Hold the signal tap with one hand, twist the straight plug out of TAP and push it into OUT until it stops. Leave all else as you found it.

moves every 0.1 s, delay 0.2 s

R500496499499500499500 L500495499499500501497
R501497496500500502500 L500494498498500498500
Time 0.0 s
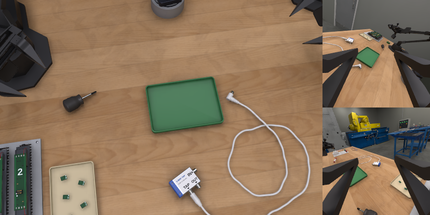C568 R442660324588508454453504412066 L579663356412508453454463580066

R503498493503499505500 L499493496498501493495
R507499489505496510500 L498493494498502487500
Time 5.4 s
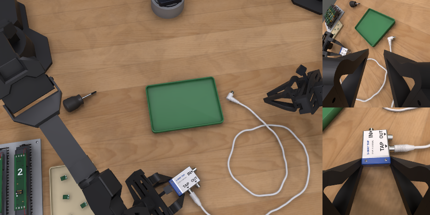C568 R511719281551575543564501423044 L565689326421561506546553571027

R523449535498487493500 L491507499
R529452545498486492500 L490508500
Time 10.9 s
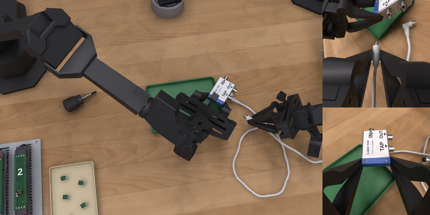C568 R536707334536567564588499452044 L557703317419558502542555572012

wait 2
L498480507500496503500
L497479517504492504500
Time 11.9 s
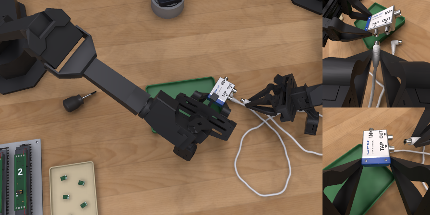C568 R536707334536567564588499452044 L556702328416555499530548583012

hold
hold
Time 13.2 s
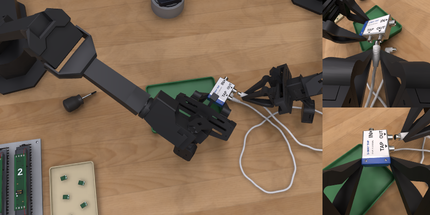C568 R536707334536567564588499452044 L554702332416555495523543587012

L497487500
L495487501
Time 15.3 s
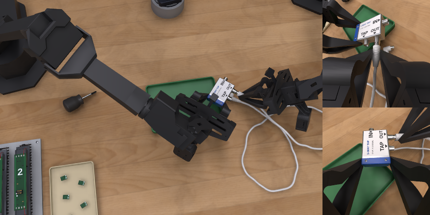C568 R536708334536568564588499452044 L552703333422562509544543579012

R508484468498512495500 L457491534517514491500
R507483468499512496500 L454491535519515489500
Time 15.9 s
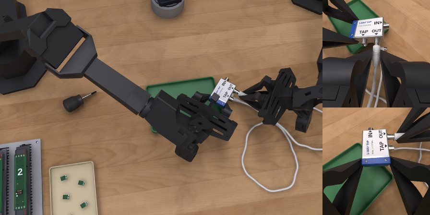C568 R537708334537568563588496452044 L553703334433568529549511587012

L454491534505513498500
hold
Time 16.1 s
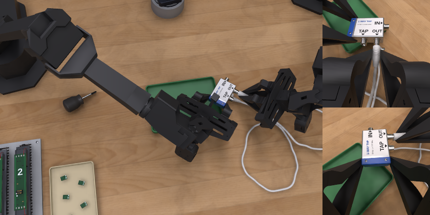C568 R537708334537568563588496452044 L553703335437569536549500587012

hold
R508483469499512496500 L453486535495513506500
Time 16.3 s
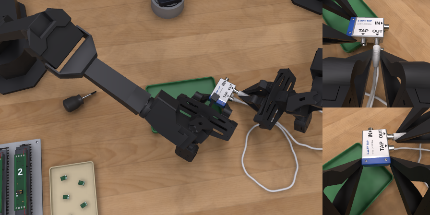C568 R537708334537568563588496452044 L553703335439570537550497587012

R510483467498513495500 L455482535490512510500
L454480536484512514500
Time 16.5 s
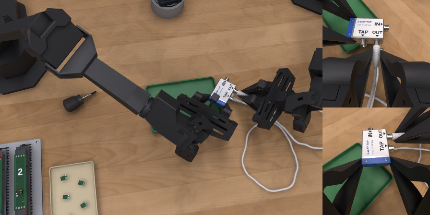C568 R537708333537568562588496452044 L553703335439570538550498586012

L453478535481511518500
L451478534479511520500
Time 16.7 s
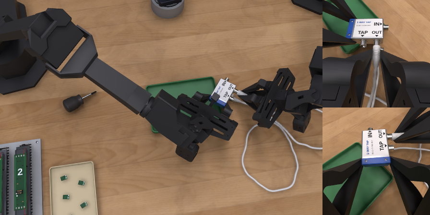C568 R538709334538569562588494452044 L553703335437571533551506586012

L450478534479511520500
L450478534481511519500
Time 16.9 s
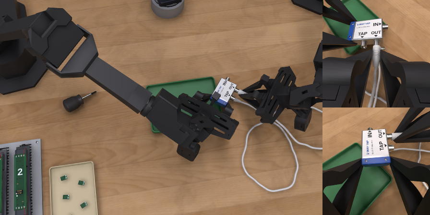C568 R538709334538569562588494453044 L553703335434570527551516585012

L449478535483511517500
L449479535488511513500
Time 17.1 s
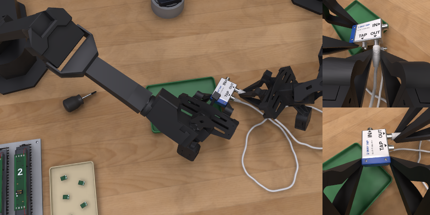C568 R538709334538569562588494453044 L553703335428567519549530582012

hold
hold
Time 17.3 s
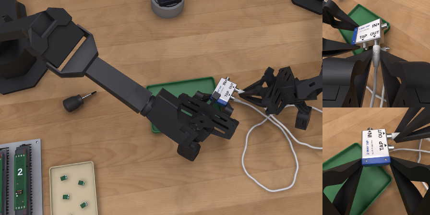C568 R538709334538569562588494453044 L553703335424563511546542578012

L450479537
R507481467500513496500 L452479535
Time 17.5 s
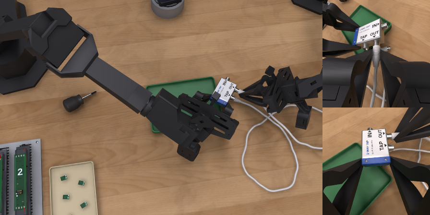C568 R538709334538569561588493453044 L553703335423563510545543578012

R507482476499509496500 L465482525498509504500
R507484486499505496500 L479484512498506502500
R505486494499502497500 L490485503497502502500
R504487501500500497500 L499485495496499501500
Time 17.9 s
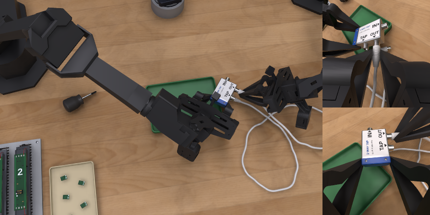C568 R538709334538569561588493453044 L553703335423563510545544578012

R504488504500498498500 L504485491496498501500
R503488506 L507485489496497501500
L508485489
R504489507499497497500
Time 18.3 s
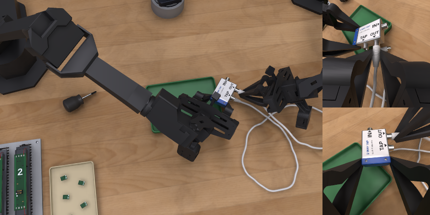C568 R538709334538569562588494453044 L553703334423563509545544578012

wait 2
R504488504499498497500 L504485492496498501510
R505487501499499497500 L500485496496499502516
L500484497496500501500
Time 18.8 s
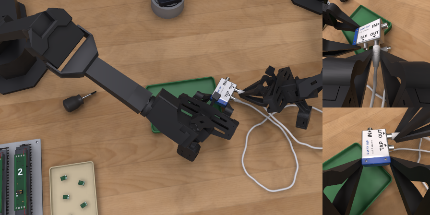C568 R538709334538569562588494453044 L553703334423563509545544578012

R504487499500500497500 L499483500497501501500
L504480500
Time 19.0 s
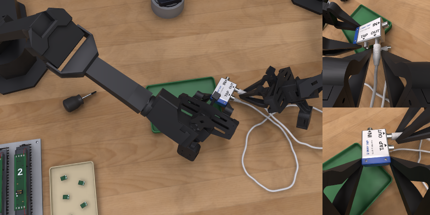C568 R538709334538569562588494453044 L554703334423563509544544578022

L510474499
L518467495496500502500
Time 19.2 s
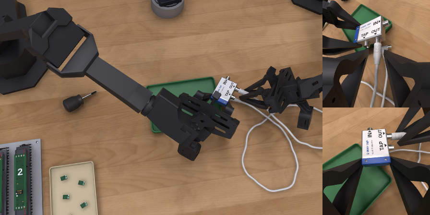C568 R538708334538569562588494453044 L554703334423563509545544578028

R503488497 L524462491495500502500
R497483490499501497500 L522465491
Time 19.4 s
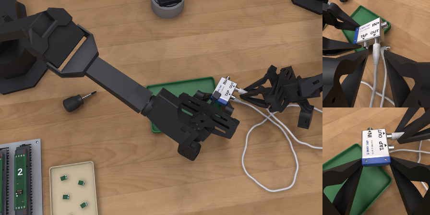C568 R538708334538569562588494453044 L555701335423563510546543578028

R491478481498502497500 L517469493
R484477467497504497500 L513471495
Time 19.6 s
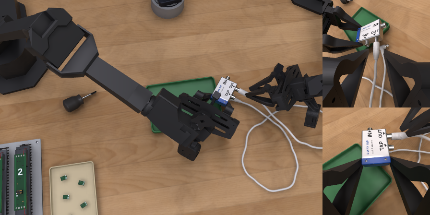C568 R538708334538569562588494453044 L559698334423563510545544578028

R480474456497505497500 L513472497496500501500
R479471449496507496500 L515473499
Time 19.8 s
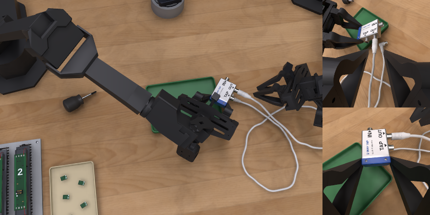C568 R536709332538569562588495452044 L562696333423563510545544578028

R479473447496508497500 L518475501497499500500
R478480448497508498500 L518477503497500500500
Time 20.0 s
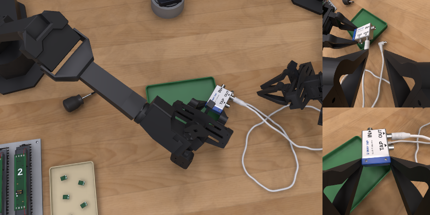C568 R532708325539570560586495450044 L564694334423563510545544578028

R477489450498508500500 L518478505
R477491450498509501500 L517478506
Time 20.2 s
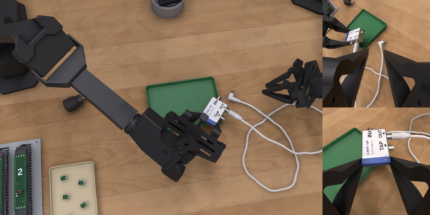C568 R529708319541570558584495446044 L566692333423563509545544577028

R477494449498510501500 L517478507
R477498449498512501500 L517478508
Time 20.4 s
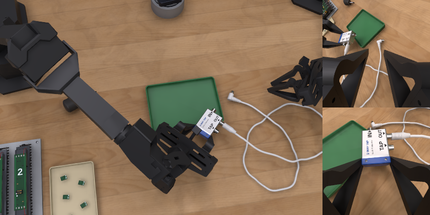C568 R525708311543571556582496443044 L569691334423563510546544578028

R478500449497513501500 L517479509
R478505451498516502500 L516480511
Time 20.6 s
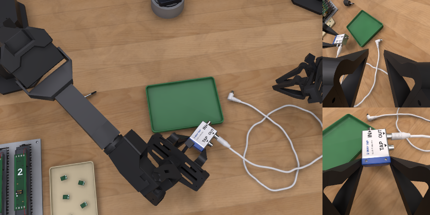C568 R520708301545572553578498437044 L572689336423563510545544578028

R479511455498517503500 L515482512
R483513465499514503500 L513483511
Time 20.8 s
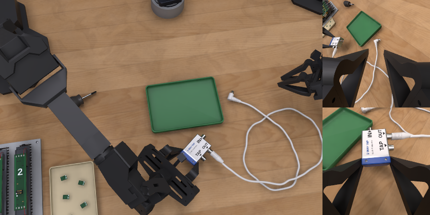C568 R516710293547573549573499431044 L575687337423563510545544578028

R489514477499509502500 L510485509
R496511487 L507487506
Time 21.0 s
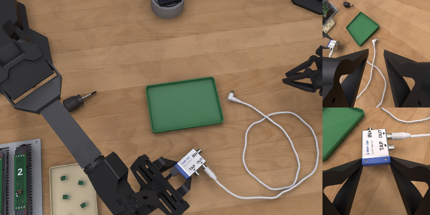C568 R512713286550575544566500425044 L577686339423563510545544578028

R501506494 L505488504
R502501497
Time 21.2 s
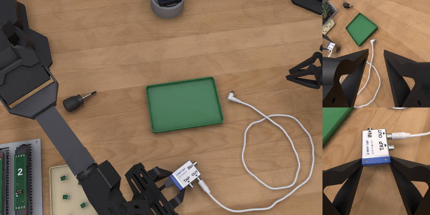C568 R510715283551575542563501422044 L578685340423563510545544578028

hold
L501489501
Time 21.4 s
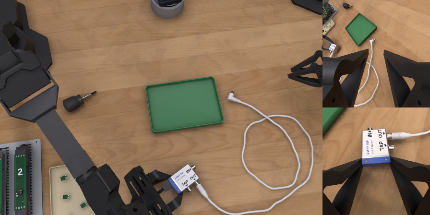C568 R510718282550576542562502421044 L579685341423563510545544578028

hold
R503493496499501498510
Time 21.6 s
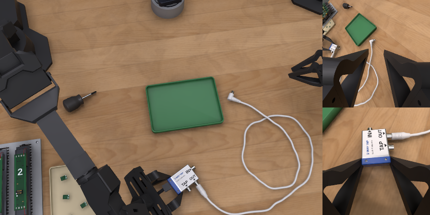C568 R510719282550576542562502421044 L579685341423563510545544578028

R505490495498501497500
R506487494498501497519
R503481496497500497500
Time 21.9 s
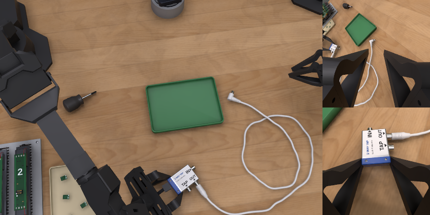C568 R510719282550576542562502421047 L579685341423563510545544578028

R500475498497498497500
R497468495496498497500
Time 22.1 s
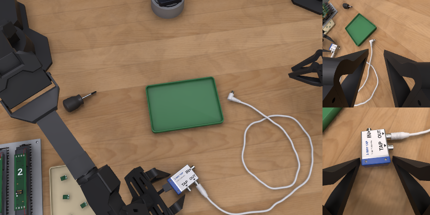C568 R510718282551576541562502421063 L579685341423563510545544578028

R495459491
R490446485
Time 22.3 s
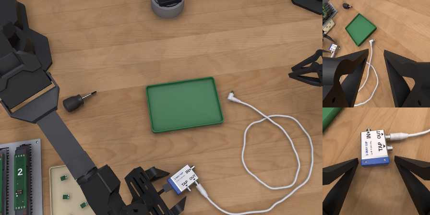C568 R510718283551575542562502422066 L579685341423563510545544578028

R485436481
R483428480
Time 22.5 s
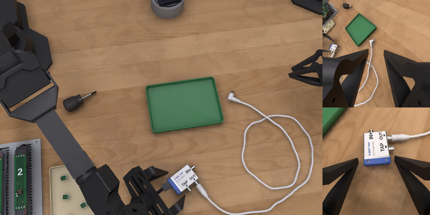C568 R509716282550576542563502422066 L579685341423563510545544578028

R483425482495501496500
R487429486
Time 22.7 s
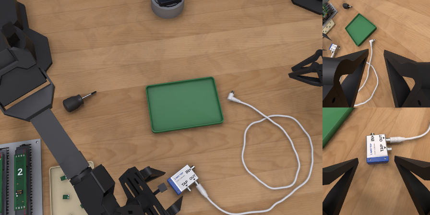C568 R507711281550576543563502423066 L579685341423563510545544578028

R491436490495500497500
R495450494
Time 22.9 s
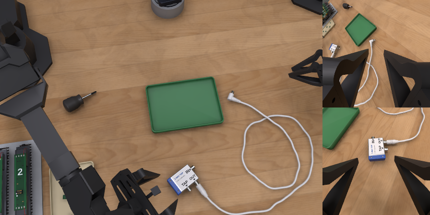C568 R504703278550575542563502422066 L579685341423563510545544578028

R498462496
hold
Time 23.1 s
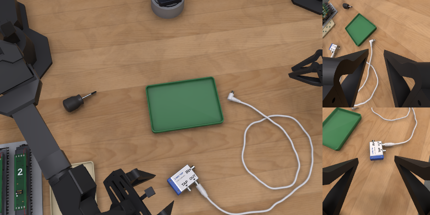C568 R502696276551575542562501422066 L579685341423563510545544578028

hold
hold
